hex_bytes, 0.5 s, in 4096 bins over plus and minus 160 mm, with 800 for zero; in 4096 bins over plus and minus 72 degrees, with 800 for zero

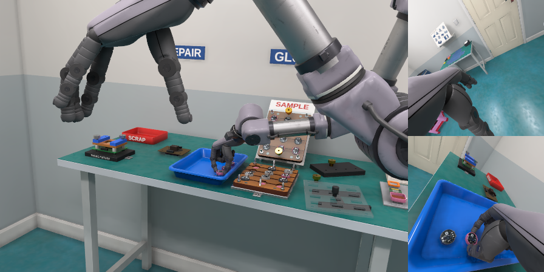R 73 401 1098, 0 100 0, -63 0 78, 13, tips 15 26 124, 22 65 126, 5 44 74, -11 40 66, -27 38 59. L -79 73 384, 0 100 0, 100 0 -7, 96, tips 15 12 123, 26 -105 124, 5 -106 125, -16 -106 122, -40 -102 103. Base. Camera 421, 1 25 97, 100 -4 0

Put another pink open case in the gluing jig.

76A5BD5A67FD7F7765FFF8038587F27F27BE7EA8008017CC7FF8017C78008007D3800800800800800800000800800800800800800800800800800800800800800800800800800
